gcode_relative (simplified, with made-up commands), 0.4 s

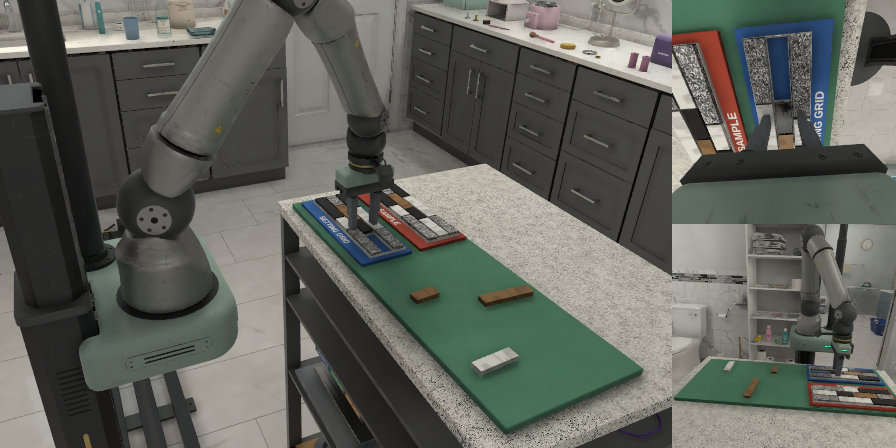R 457 102 44, 0 0 -100, -100 -4 0, 38. Base. Camera -64 -863 643, 38 79 -49, 91 -42 2

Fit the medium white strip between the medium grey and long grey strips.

G91 G1 X0.1 Y-23.8 Z18.4 A0.0 B0.0 C-9.1 S37.8
